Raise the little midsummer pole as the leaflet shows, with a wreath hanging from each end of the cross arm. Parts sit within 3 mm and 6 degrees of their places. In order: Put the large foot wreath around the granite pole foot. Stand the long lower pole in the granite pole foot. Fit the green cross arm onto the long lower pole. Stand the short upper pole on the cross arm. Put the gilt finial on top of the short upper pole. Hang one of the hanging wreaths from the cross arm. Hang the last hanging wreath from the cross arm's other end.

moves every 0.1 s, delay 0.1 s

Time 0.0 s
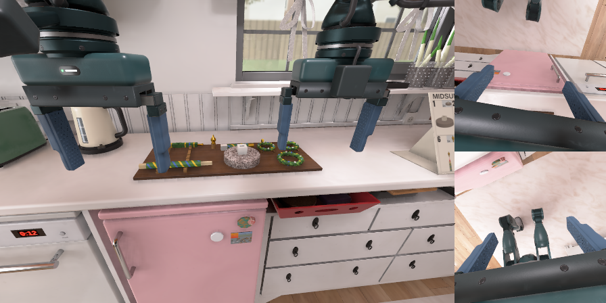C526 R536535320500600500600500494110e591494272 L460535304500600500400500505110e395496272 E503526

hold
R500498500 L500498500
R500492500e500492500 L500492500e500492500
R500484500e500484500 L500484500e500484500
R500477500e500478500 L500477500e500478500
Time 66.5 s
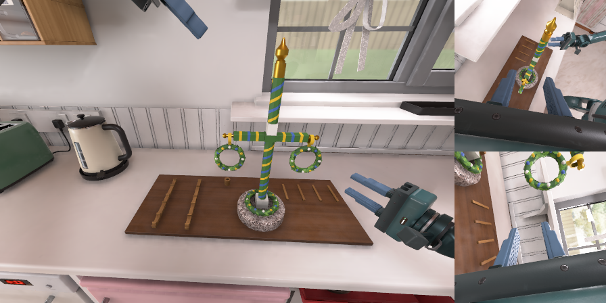C531 R576577338453502588498400501035e631548227 L484500350569570514520500402044e410507295 E500531

R500498499
hold
hold
hold
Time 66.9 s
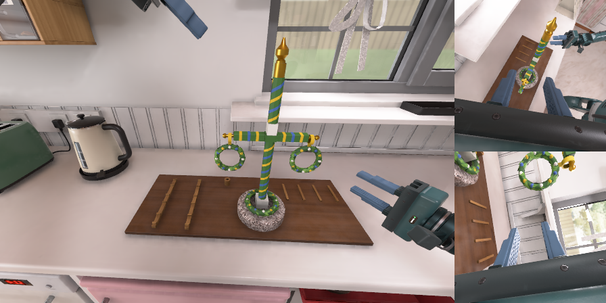C531 R576575337453502588499400501035e631548224 L484500350569570514520500402044e410507295 E500531

hold
hold
hold
hold
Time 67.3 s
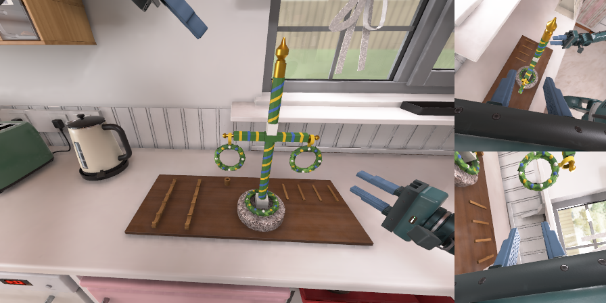C531 R576575337453502588499400501035e631548224 L484500350569570514520500402044e410507295 E500531

hold
hold
hold
hold
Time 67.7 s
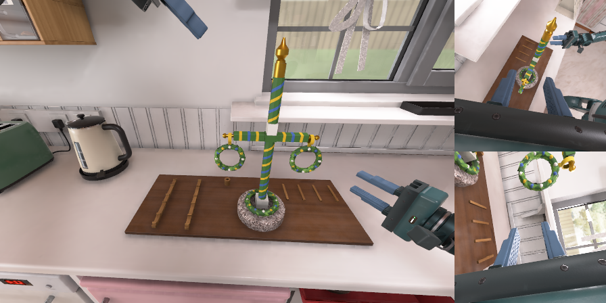C531 R576575337453502588499400501035e631548224 L484500350569570514520500402044e410507295 E500531

done
